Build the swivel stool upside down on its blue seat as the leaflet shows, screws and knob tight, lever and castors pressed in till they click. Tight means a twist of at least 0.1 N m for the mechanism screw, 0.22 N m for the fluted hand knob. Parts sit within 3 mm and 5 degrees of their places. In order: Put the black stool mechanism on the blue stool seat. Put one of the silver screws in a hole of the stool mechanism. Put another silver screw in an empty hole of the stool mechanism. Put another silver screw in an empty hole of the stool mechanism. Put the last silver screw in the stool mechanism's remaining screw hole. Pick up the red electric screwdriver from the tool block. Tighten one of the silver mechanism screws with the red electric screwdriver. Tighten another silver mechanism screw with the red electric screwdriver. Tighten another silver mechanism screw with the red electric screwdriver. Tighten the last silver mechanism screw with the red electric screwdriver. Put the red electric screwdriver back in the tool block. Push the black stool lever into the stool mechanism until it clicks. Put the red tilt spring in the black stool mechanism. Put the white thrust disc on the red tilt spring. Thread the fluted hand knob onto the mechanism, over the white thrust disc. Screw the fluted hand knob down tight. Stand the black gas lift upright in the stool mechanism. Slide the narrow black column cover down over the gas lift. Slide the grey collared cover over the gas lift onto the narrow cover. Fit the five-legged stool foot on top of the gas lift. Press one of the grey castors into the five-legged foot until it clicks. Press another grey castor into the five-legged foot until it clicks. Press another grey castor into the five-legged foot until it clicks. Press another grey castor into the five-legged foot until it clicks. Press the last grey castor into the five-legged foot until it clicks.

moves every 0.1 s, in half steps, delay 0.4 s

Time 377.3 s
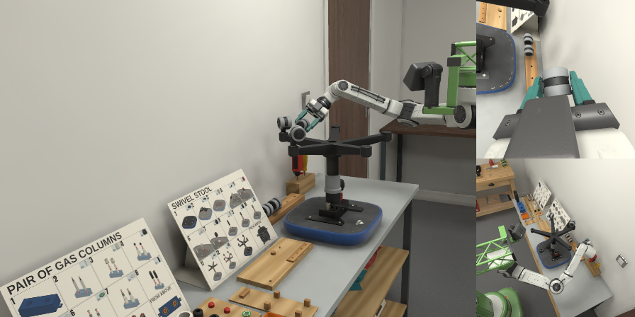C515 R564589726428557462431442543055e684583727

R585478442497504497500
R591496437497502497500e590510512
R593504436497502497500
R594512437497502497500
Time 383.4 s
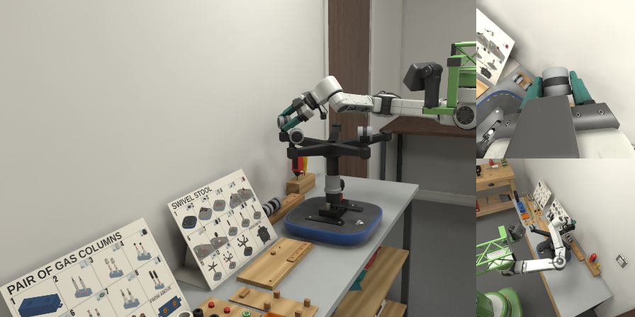C515 R539582679423559524485446583055e651575711

R494512505497500497500
R497514503497500497500
R498516501
R498520501e500502503
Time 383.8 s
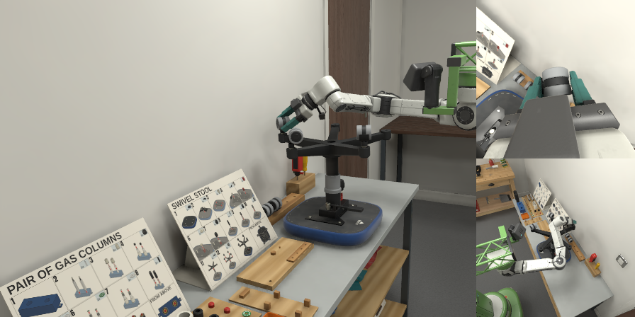C515 R537584680425562523483449584055e649575710

R498524501
R498524501
R499524498
R499522498
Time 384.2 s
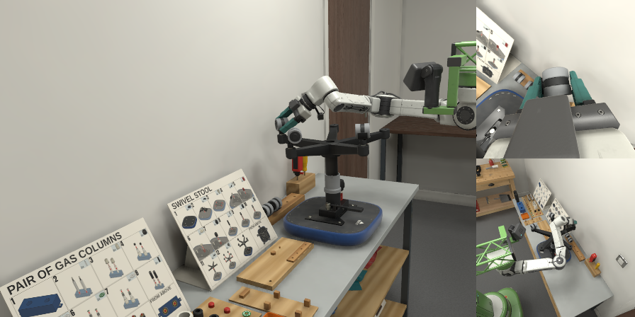C515 R536585680425563523483449584055e649575710

R500512497
R502502496497502500500
R506494495498502501500
R509488492501502504500
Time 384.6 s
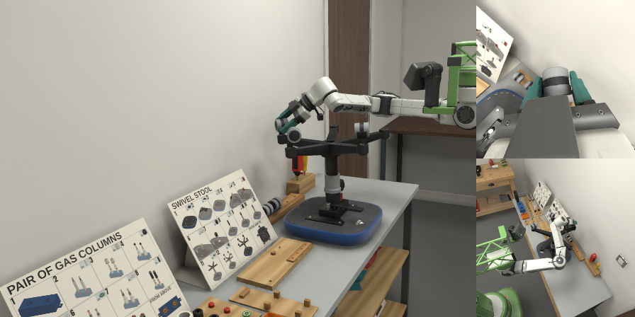C515 R536586681425563523482449584055e650575710

R512484492501500507500
R513482491501500507500
R512480492
R508478493
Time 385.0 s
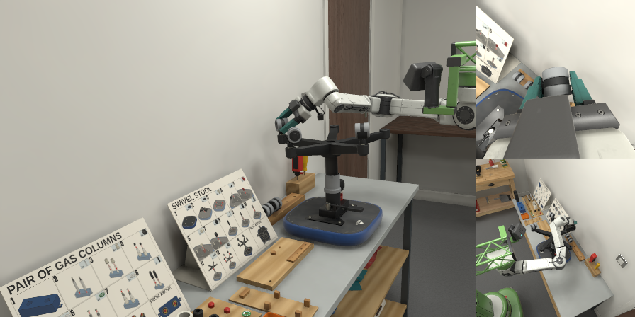C515 R537585680425562523483448584055e650574710

R505484496
hold
hold
hold
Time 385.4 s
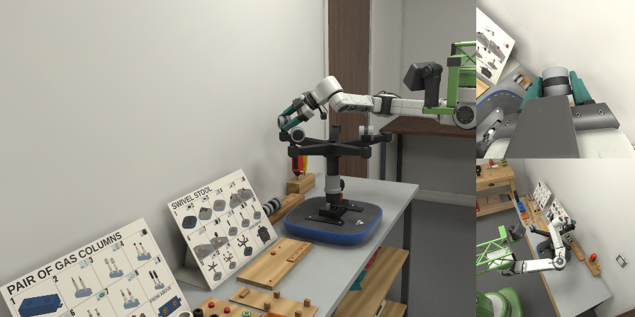C515 R539582678423559524485446583055e651574711

R497496503
R495500504
R495504504
R495508504500500503524
hold
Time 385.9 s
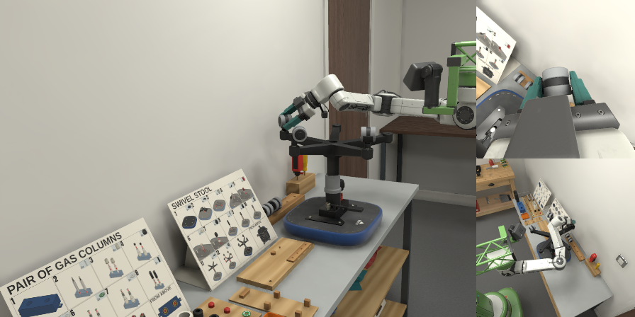C515 R540581678423559524485446583055e651574711

hold
hold
hold
hold
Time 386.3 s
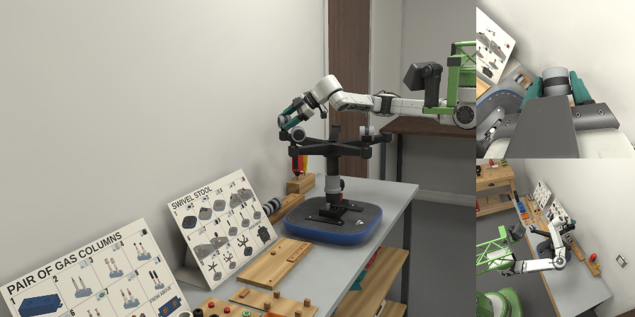C515 R539582679423559524484446583055e651575711

R504496499
R523484493
R542468488500500500489e519476513
R551460488
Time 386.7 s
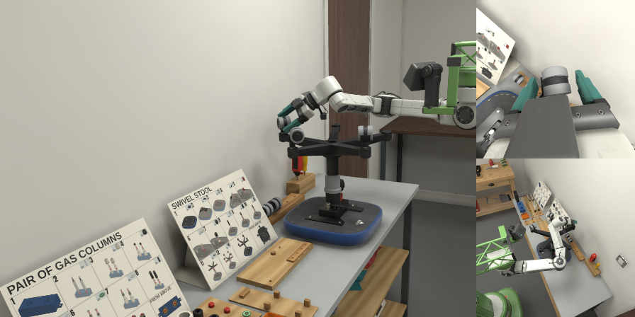C515 R539583679423559524485446583079e651575711

R551458498500496500500
R545466527502482499500
R535476559503468500500
R527484577501462502500
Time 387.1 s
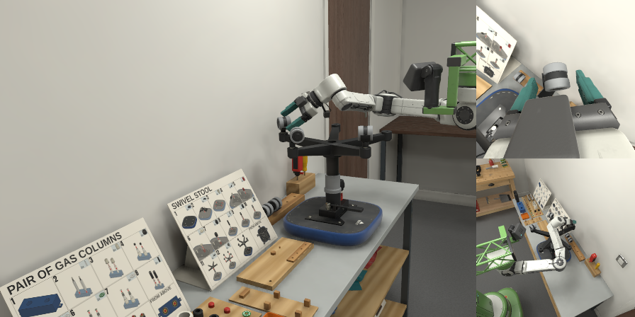C515 R546577677422558524485446583079e654572713

R521486580501462502500e581510539
R518488582501462502500
R518490582503462500500
R520492581503462500500
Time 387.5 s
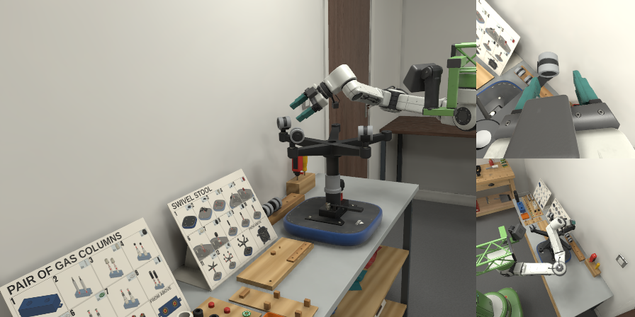C515 R553572685420558513473445579068e668573722

R520490581501462502500
R521498582501462502500
R521512580503462500500
R520540572504466502500
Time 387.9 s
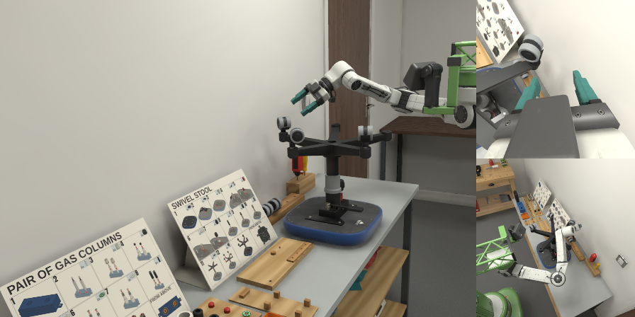C515 R557570702419558491452444568068e681574727

R515566561501470502500e500536497
R510590542501482502500e502546499
R505600522503490500500e507558496
R502608506e512564495
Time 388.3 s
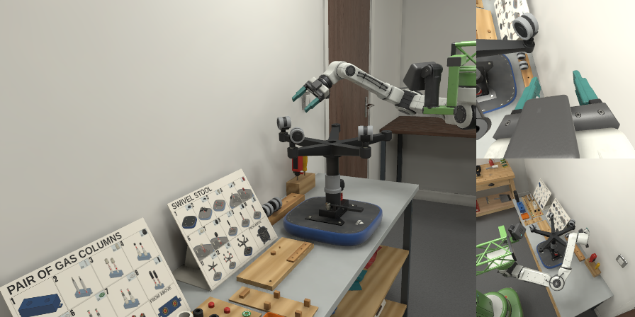C515 R562571719424558470436443552068e682577727

R501608502e513562494
R502610499e513564491
R500610500e511562488
R500608500
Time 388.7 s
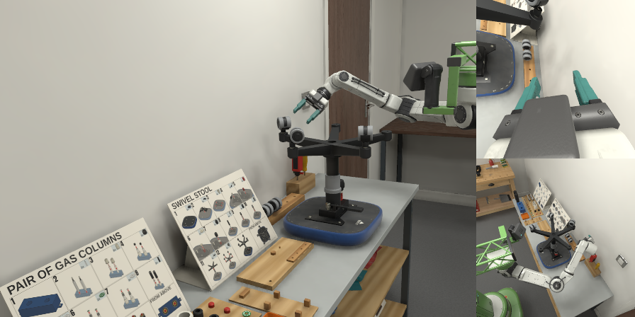C515 R563590727428557461431442543068e684589726

R500608500
R500608500
R500608500e504550480
R500606497e501546480
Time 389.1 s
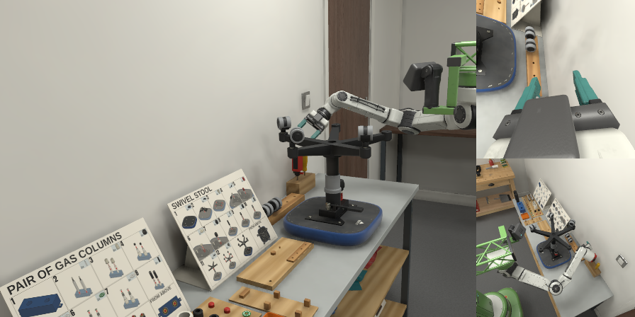C515 R563614727428557461431442542068e686602724

R498606494e498546476
R485596471e488546474
R471578448e481540472
R459550427e475530474
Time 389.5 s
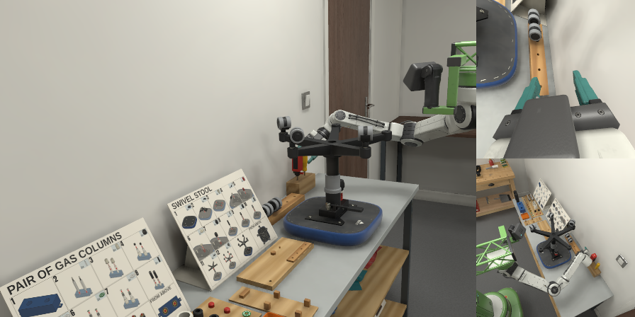C515 R563639727428557461431442543068e686614719

R451524413e469520476
R447508405e466514479
R446504404e462510477
R447504405e458508476
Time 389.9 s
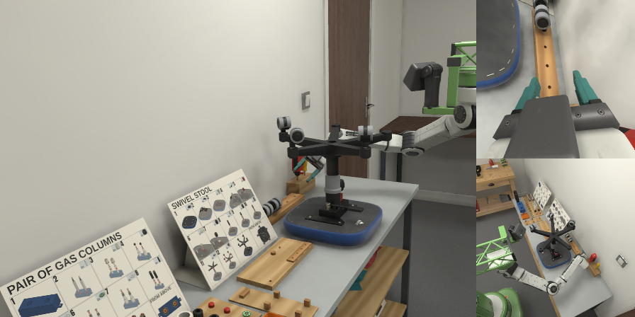C515 R559655719428557461431442543068e682622714

R447502405
R447504405
R450504411
R467502444
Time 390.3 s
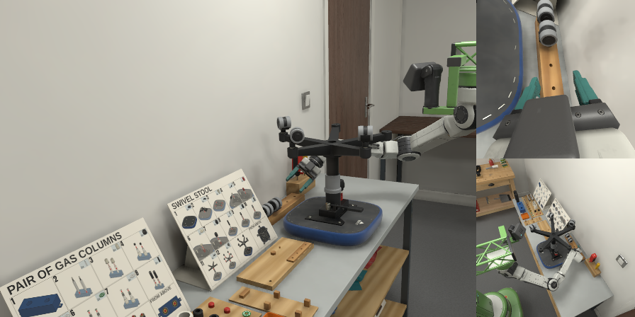C515 R548658699428558461431442543068e674624709

hold
R500498500
hold
hold
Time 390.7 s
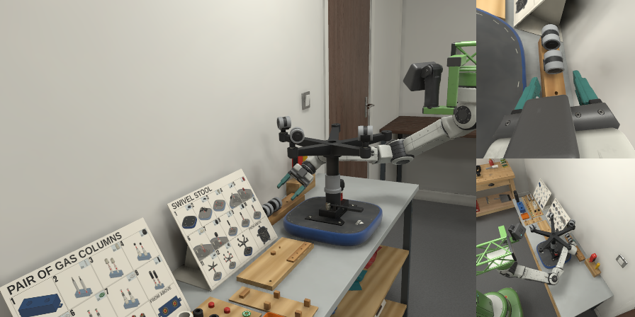C515 R537659681428558461431442542068e665626703

R486514493
R473528487
R469532482
R473526487500502500500
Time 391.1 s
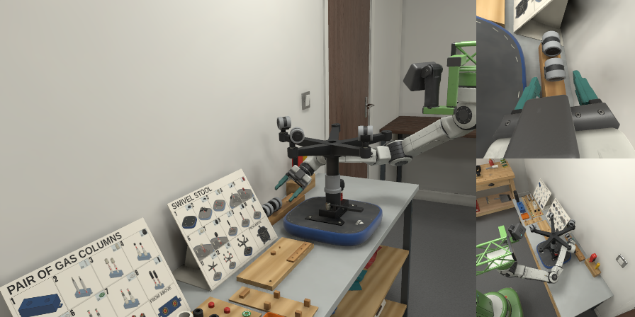C515 R536659680428557462431442543068e665626702

R477522488
R480518489
R479516491
R481514490
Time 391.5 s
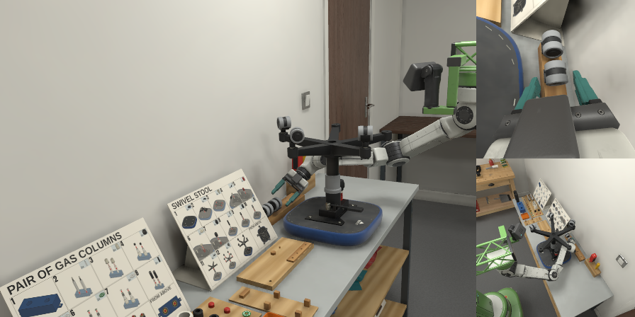C515 R531664677428557461431442543068e659626698

R488508492
hold
hold
R500500500500500500460
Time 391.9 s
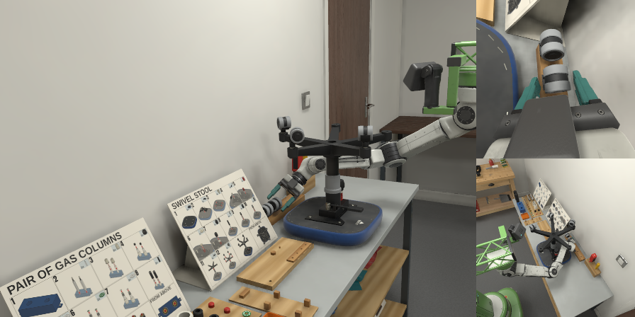C515 R526668675428557462431442543068e654625694

R500500500500500500460
R500498500500500500460
R500498500500500500460
R501500502500500500460
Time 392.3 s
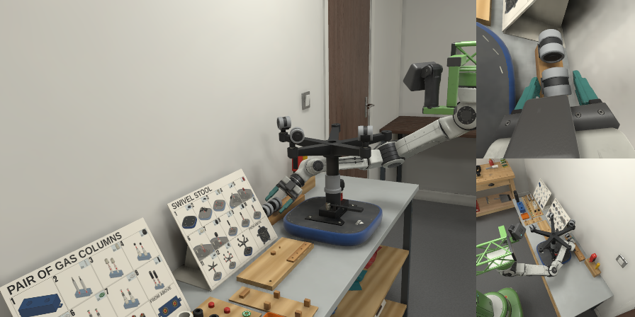C515 R526669674428557462431442543068e654625694

R500500500500500500490
R500500500500500500490e500494506
R502500499500500500490
hold
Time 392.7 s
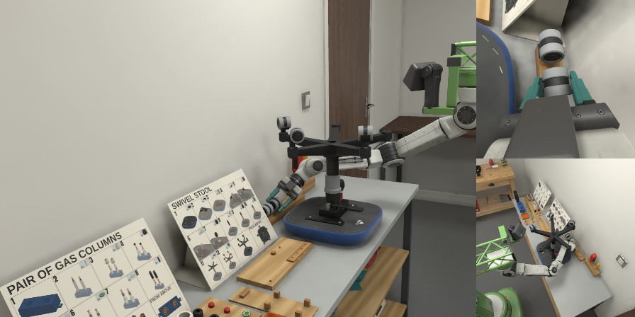C515 R525669674428557462431442543055e654625694

hold
hold
hold
R500484500
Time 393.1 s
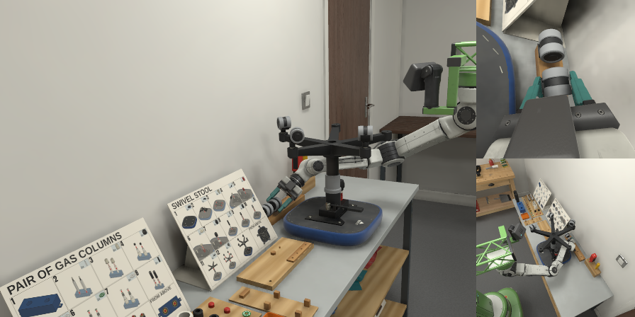C515 R526669674427557462431442543055e654625695

R500470500
R503458503
R508462512
R528472542
R550482570
R564490587e562502544
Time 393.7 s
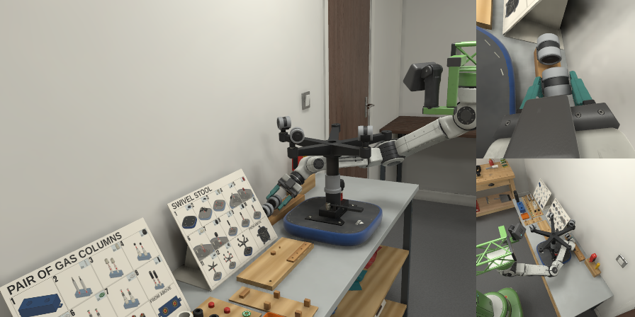C515 R526664674428558462431442543055e654623696

R564492587e561498543
R563492588e557496538
R563492588e554496532
R563490588e552494529
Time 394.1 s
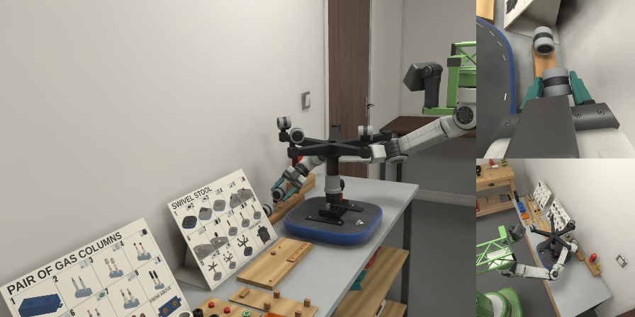C515 R535660687427557462431442543055e663623703

R564490587e549494526
R563486588e545492525
R560476585e542486524
R550452570e535474528
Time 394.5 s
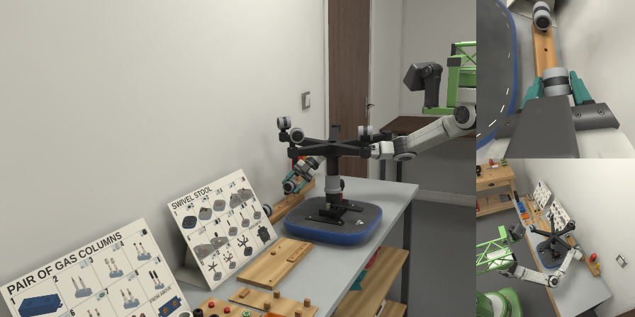C515 R548658706427557462431442543055e675623710

R539424551e528464529
R522404529e516456528
R508396512e507450526
R500390500e500448524
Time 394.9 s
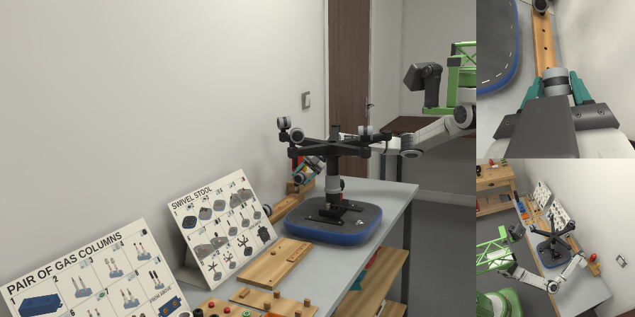C515 R561653723427557462431442543055e684620716

R500390497e497446521
R500390500e496444520
R500390500e492442518
R499390498e489442515
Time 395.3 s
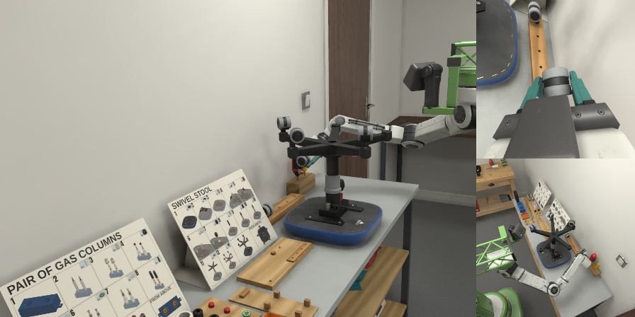C515 R564631727428558462431442543055e687610721

R499388498e489438512
R500388500e488434510
R502390499e488436508
R505392496e490434506
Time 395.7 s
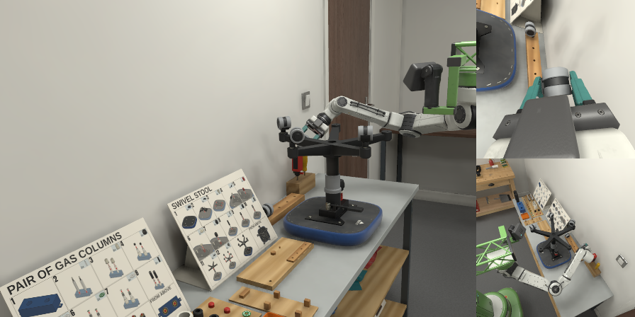C515 R563608727428558462431442543055e685598725

R512394492e497438505
R533406477e518452508
R554424461499502498500e542470512
R573454450497504497500e566490515
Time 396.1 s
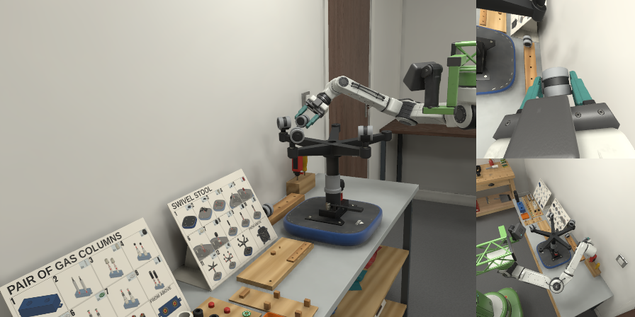C515 R564585726428558462431442543055e683584727

R584480444497504497500
R590496439497502497500e583518510
R591504437497502497500e582518506
R590512439e585522503
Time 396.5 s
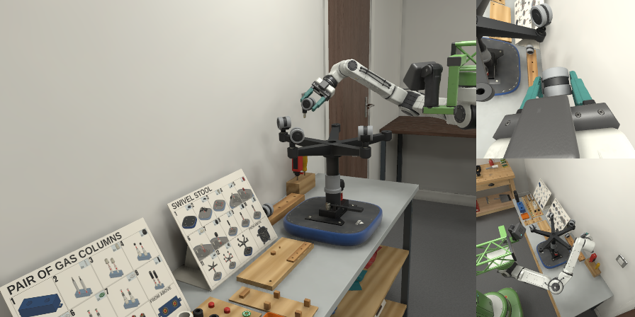C515 R574570719428558463431443545055e691577729

R584518444499500498500e575526498
R554512464
hold
R502504499
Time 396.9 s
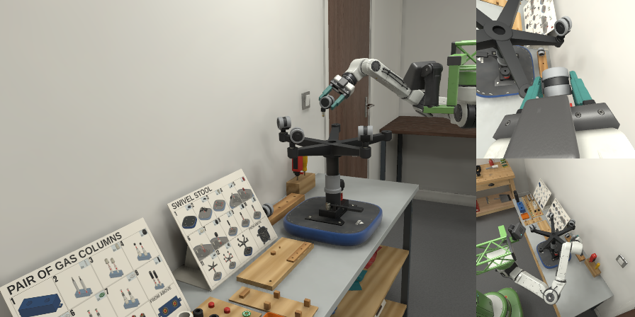C515 R593570706427559464432444547055e709580731

hold
hold
R502508499497502500500
R502516496496504498500
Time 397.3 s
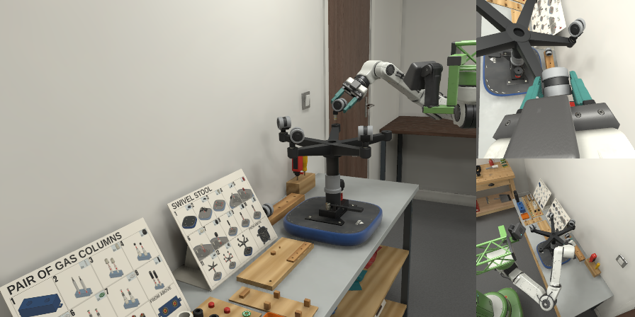C515 R599572701428559464431445547055e714583730

R502518496
R500516497
R500514500
R500514500
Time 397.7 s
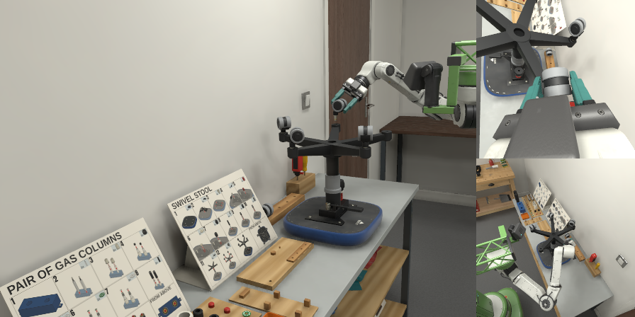C515 R600573701428559464431446549055e715584730

R502514499
R502512499
R500512500
R500512500
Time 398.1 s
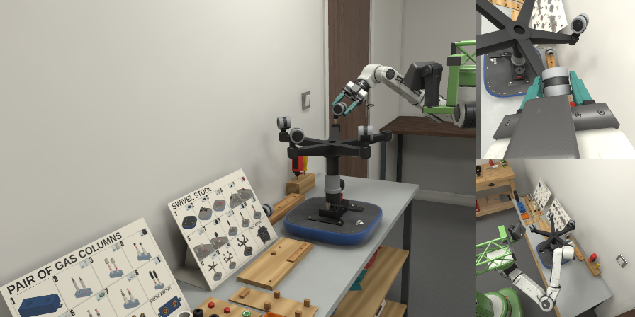C515 R600577701428559464432446549055e715587730

hold
hold
hold
R489502502500504500500
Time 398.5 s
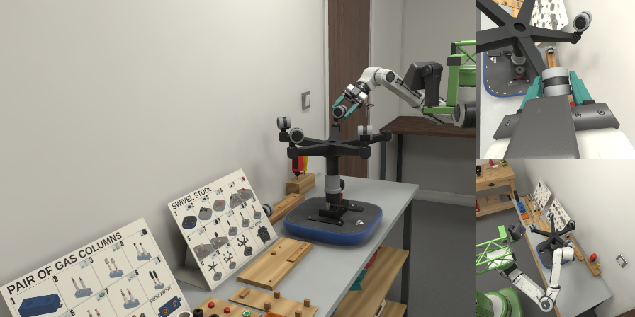C515 R599580701428559464432446549055e716589729

R477504504500508500500e487488503
R469504503500510500500
R469502503500510500500
R459504504500512500500
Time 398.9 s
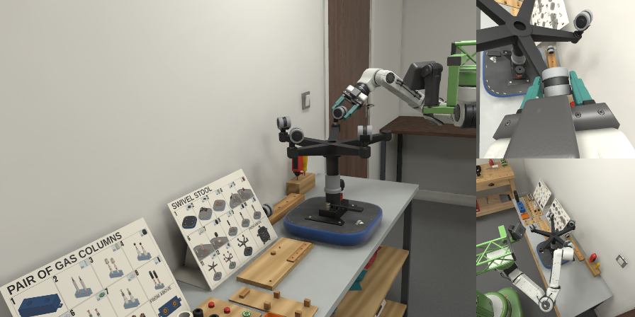C515 R599580701427559465432446550055e715589729

R450504503500516500500
R446502502501518502500
R446500499500518503500
R444500496498518501500
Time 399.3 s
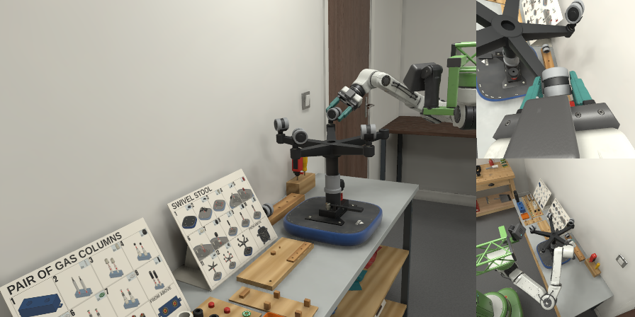C515 R592581702425560470436447555055e711587730

R445500495500518500500
R447500490500518500500e451488495
R447502490498518501500e452488494
R446502486500518503500
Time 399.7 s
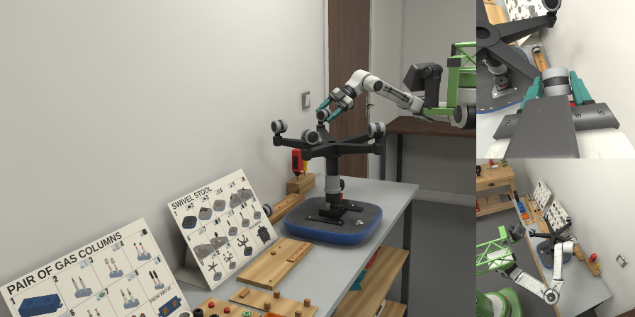C515 R580582702422559481444446563055e701585730

R449502483501518502500
R450500479500518500500
R451500476500516500500
R452500475500516500500
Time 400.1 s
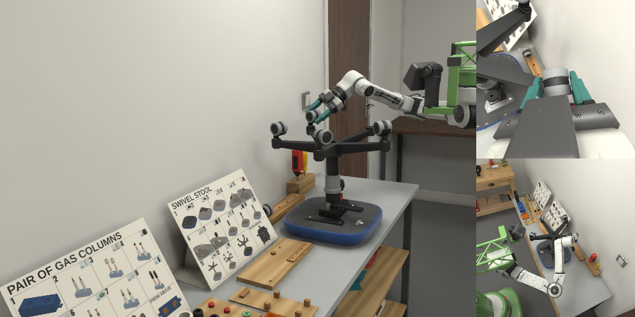C515 R568582700420559491453446570055e690583729

R455498473498516501500
R457498471498518501500
R457500468500518500500
R457500466500516500500e442486473
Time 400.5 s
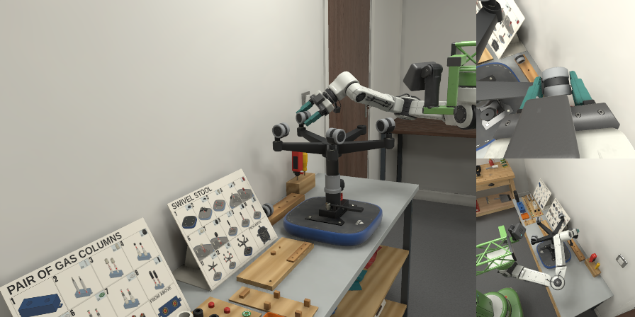C515 R558582696419559501461446575055e678581725

R462500465498516501500e448484473
R466500466498516501500e448492471
R470500468500514500500e450496469
R475500471500512500500e459490474
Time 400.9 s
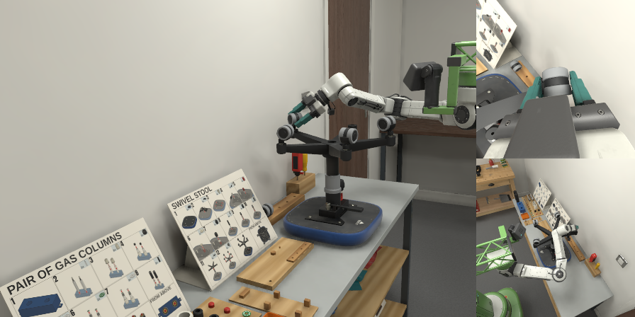C515 R549582689420559512471446579055e665579720

R481500474500510500500e468490478
R483500477498508501500
R485500479497508500500
R491500487
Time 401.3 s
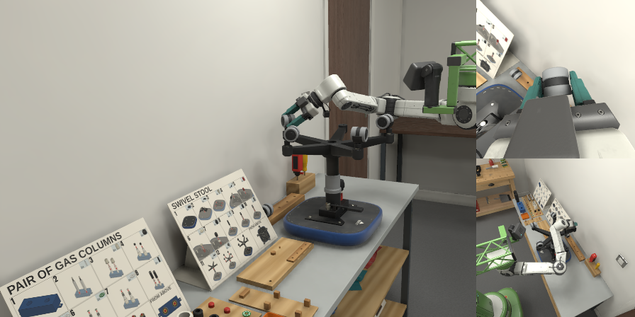C515 R542582683422559520480446582055e655577714

hold
R502500499500500500500
R500500500
hold
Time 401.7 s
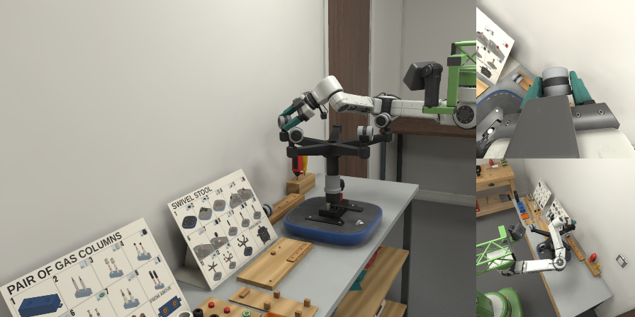C515 R539582679423559524485446583055e650576711

hold
R497504503497500497500
R493508504496500495500
R490510506496500493500
R490512506496500493500
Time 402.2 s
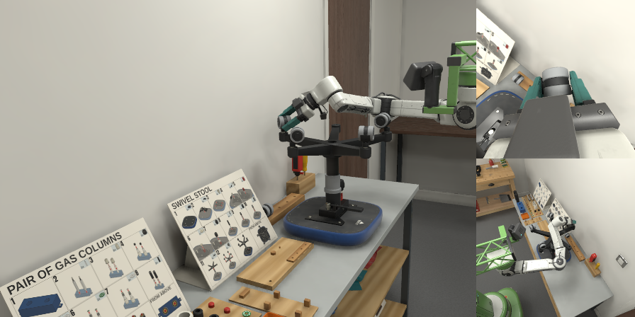C515 R539582679423559524485446583055e650576710

R494512505
R497514503
R498514501499500498500
R497518500
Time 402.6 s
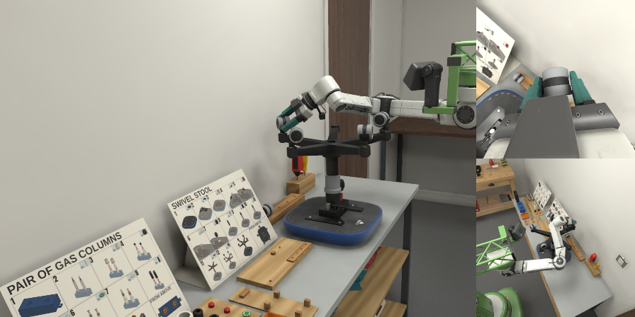C515 R537584680425562523483448584055e649576709

R497522500
R497526500
hold
R500522500
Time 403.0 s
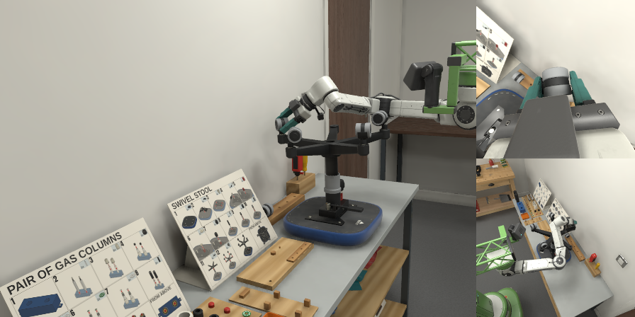C515 R536585681426563523483448584055e649577709

R502512499
R503500497
R506494495498500501500
R509486492500500506500e508496506
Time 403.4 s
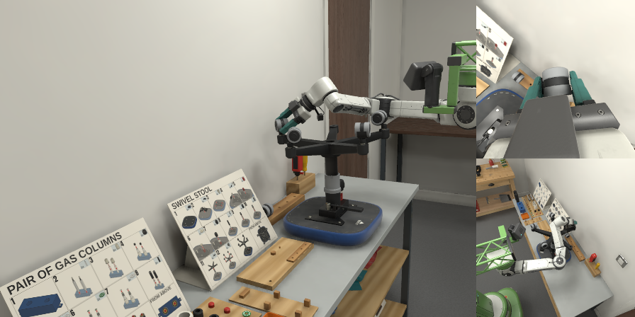C515 R536586681426563523482448584055e649577709

R511484491501500507500e507492508
R513482491501500507500
R512480492
R507480496498502501500
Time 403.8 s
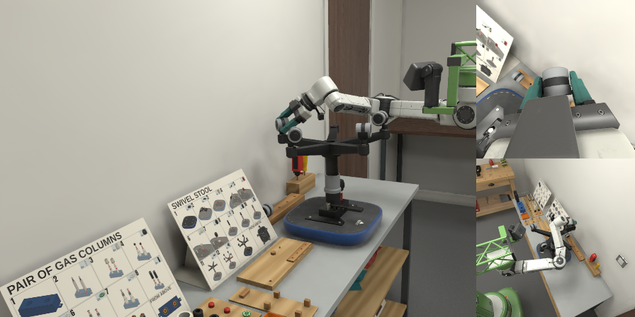C515 R537584680425562524483447583055e649577710

R503484497
R502488499
hold
hold
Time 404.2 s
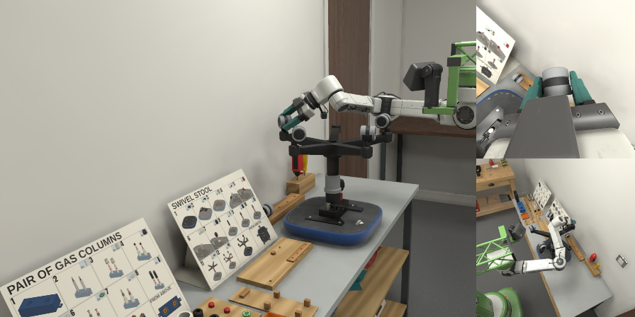C515 R539581678423559524484446582055e650575711

R497496503
R495502504
R495506504
R495508504498500501524
hold
